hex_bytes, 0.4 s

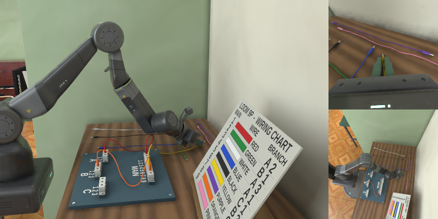R 140 456 1201, 62 58 53, 64 1 -77, 7. Base. Camera 479, 0 25 97, 100 1 0

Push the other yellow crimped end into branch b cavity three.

97A7C84196CF7C09ABFFF800800800
